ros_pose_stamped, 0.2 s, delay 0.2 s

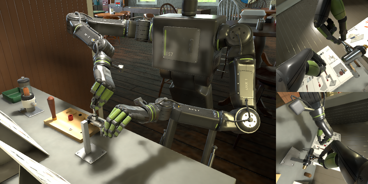R 510 -129 1040, 63 -18 -76, 30 95 2, 0, tips 15 38 125, 16 55 126, 6 45 64, -10 42 58, -22 41 53. L 564 -34 999, 81 -28 -51, -48 17 -86, 0, tips 15 -41 124, 21 -51 125, 4 -50 125, -12 -51 122, -28 -53 109. Base. Camera 979 357 1393, -76 -50 -42, -54 84 -2
right_pose: {position: {x: 0.5100, y: -0.1291, z: 1.0396}, orientation: {x: 0.145, y: 0.926, z: -0.045, w: 0.345}}
right_gripper: {position: 0.0000}
right_thumb: {thumb_x: 0.0150, thumb_y: 0.0378, thumb_z: 0.1246}
right_index: {index_x: 0.0160, index_y: 0.0555, index_z: 0.1258}
right_middle: {middle_x: 0.0064, middle_y: 0.0450, middle_z: 0.0642}
right_ring: {ring_x: -0.0103, ring_y: 0.0415, ring_z: 0.0579}
right_little: {little_x: -0.0217, little_y: 0.0414, little_z: 0.0527}
left_pose: {position: {x: 0.5641, y: -0.0338, z: 0.9994}, orientation: {x: -0.501, y: 0.709, z: -0.404, w: 0.288}}
left_gripper: {position: 0.0000}
left_thumb: {thumb_x: 0.0150, thumb_y: -0.0409, thumb_z: 0.1237}
left_index: {index_x: 0.0212, index_y: -0.0511, index_z: 0.1253}
left_middle: {middle_x: 0.0043, middle_y: -0.0499, middle_z: 0.1247}
left_ring: {ring_x: -0.0123, ring_y: -0.0508, ring_z: 0.1217}
left_little: {little_x: -0.0280, little_y: -0.0530, little_z: 0.1090}
base: {forward: 0.0000, left: 0.0000, turn_left: 0.000}

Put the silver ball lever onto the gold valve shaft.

right_pose: {position: {x: 0.5103, y: -0.1286, z: 1.0342}, orientation: {x: 0.146, y: 0.926, z: -0.045, w: 0.345}}
right_thumb: {thumb_x: 0.0158, thumb_y: 0.0463, thumb_z: 0.1215}
right_index: {index_x: 0.0170, index_y: 0.0468, index_z: 0.1229}
right_middle: {middle_x: 0.0064, middle_y: 0.0449, middle_z: 0.0640}
right_ring: {ring_x: -0.0105, ring_y: 0.0417, ring_z: 0.0578}
right_little: {little_x: -0.0211, little_y: 0.0405, little_z: 0.0532}
left_pose: {position: {x: 0.5642, y: -0.0336, z: 0.9994}, orientation: {x: -0.501, y: 0.709, z: -0.404, w: 0.288}}
left_thumb: {thumb_x: 0.0157, thumb_y: -0.0440, thumb_z: 0.1227}
left_index: {index_x: 0.0208, index_y: -0.0481, index_z: 0.1247}
left_middle: {middle_x: 0.0044, middle_y: -0.0498, middle_z: 0.1251}
left_ring: {ring_x: -0.0123, ring_y: -0.0511, ring_z: 0.1217}
left_little: {little_x: -0.0279, little_y: -0.0533, little_z: 0.1090}
base: {forward: 0.0001, left: 0.0001, turn_left: 0.001}
